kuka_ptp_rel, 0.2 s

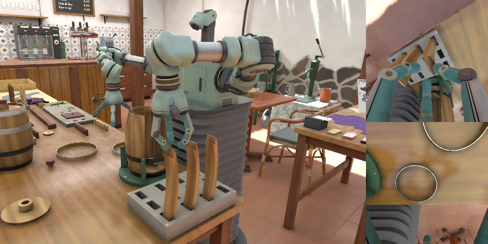R joints 105 52 -107 127 -115 96 -15, 391 -230 150, -1 0 -100, -50 -87 0, 142, tips 0 -108 127, 96 55 129, -95 55 129. L joints 120 45 -121 71 -105 117 -20, 537 391 274, -11 0 -99, 99 0 -11, 28, tips 0 22 147, 19 -11 147, -19 -11 146. Torso joints 373. Base. Camera 966 925 545, -63 -72 -30, -76 65 3

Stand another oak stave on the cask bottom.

L: PTP_REL {A1 -1.50, A2 0.18, A3 0.25, A4 0.25, A5 0.08, A6 -1.10, A7 0.73}
L: GRIP(20.1)
L: SET_thumb({thumb_x 0.0, thumb_y -3.1, thumb_z 0.0})
L: SET_index({index_x -1.9, index_y 1.1, index_z 0.1})
L: SET_middle({middle_x 2.7, middle_y 2.1, middle_z 0.1})
